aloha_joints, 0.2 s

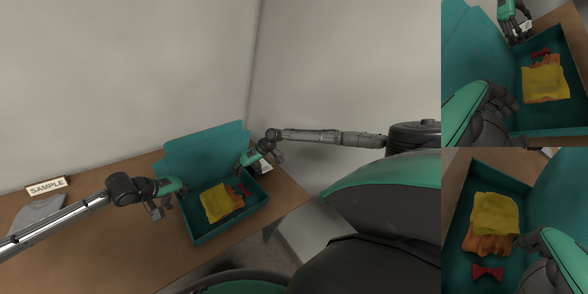R joints 59 75 -84 94 109 -49 -64, 405 -339 148, -4 -12 -99, 36 93 -13, 88, tips 15 -4 124, 21 98 127, 4 101 125, -13 100 122, -28 98 106. L joints 60 40 -84 112 56 -50 11, 385 -14 196, 1 0 -100, -45 90 0, 38, tips 15 -21 124, 21 -73 125, 4 -74 125, -12 -74 121, -28 -76 109. Torso joints 421. Base. Head -26 41. Camera 79 -37 688, 67 -33 -66, -43 -90 0
[1.041, 0.702, -1.460, 1.960, 0.979, -0.866, 0.188, 0.40, 0.015, -0.021, 0.124, 0.021, -0.073, 0.125, 0.004, -0.074, 0.125, -0.012, -0.074, 0.121, -0.028, -0.076, 0.109, 1.024, 1.309, -1.473, 1.641, 1.895, -0.851, -1.122, 0.92, 0.015, -0.004, 0.124, 0.021, 0.098, 0.127, 0.004, 0.101, 0.125, -0.013, 0.100, 0.122, -0.028, 0.098, 0.106, 0.421, 0.000, 0.000, 0.000, -0.449, 0.719]

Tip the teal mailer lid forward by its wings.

[1.040, 0.717, -1.442, 1.990, 0.944, -0.895, 0.260, 0.43, 0.015, -0.019, 0.124, 0.021, -0.075, 0.125, 0.004, -0.075, 0.125, -0.012, -0.076, 0.121, -0.028, -0.077, 0.109, 1.033, 1.348, -1.460, 1.671, 1.896, -0.843, -1.066, 0.71, 0.015, 0.009, 0.124, 0.021, 0.092, 0.126, 0.004, 0.089, 0.125, -0.013, 0.088, 0.122, -0.028, 0.091, 0.109, 0.421, 0.000, 0.000, 0.000, -0.450, 0.719]
